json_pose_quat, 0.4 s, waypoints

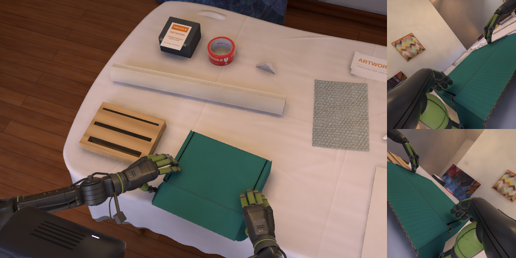R 452 -182 72, 48 29 -83, 71 42 56, 85, tips 15 -3 124, 21 97 125, 4 97 126, -13 97 122, -27 96 107. L 473 78 72, 43 -37 -82, -63 53 -57, 85, tips 14 4 124, 21 -97 126, 4 -97 126, -13 -97 122, -27 -98 106. Base. Camera -55 -309 1353, 47 24 -85, 36 -93 -7
{"right": {"position": [0.452, -0.182, 0.072], "rotation": [0.145, 0.472, 0.831, 0.255], "gripper": 0.085, "thumb": [0.015, -0.003, 0.124], "index": [0.021, 0.097, 0.125], "middle": [0.004, 0.097, 0.126], "ring": [-0.013, 0.097, 0.122], "little": [-0.027, 0.096, 0.107]}, "left": {"position": [0.473, 0.078, 0.072], "rotation": [0.124, -0.405, 0.865, -0.270], "gripper": 0.085, "thumb": [0.014, 0.004, 0.124], "index": [0.021, -0.097, 0.126], "middle": [0.004, -0.097, 0.126], "ring": [-0.013, -0.097, 0.122], "little": [-0.027, -0.098, 0.106]}, "base": [0.000, 0.000, 0.000]}

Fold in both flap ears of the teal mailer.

{"right": {"position": [0.452, -0.177, 0.069], "rotation": [0.145, 0.475, 0.831, 0.252], "thumb": [0.016, -0.003, 0.125], "index": [0.020, 0.097, 0.125], "middle": [0.004, 0.096, 0.126], "ring": [-0.013, 0.098, 0.122], "little": [-0.028, 0.098, 0.105]}, "left": {"position": [0.472, 0.072, 0.069], "rotation": [0.123, -0.405, 0.866, -0.267], "gripper": 0.086, "thumb": [0.016, 0.003, 0.124]}}
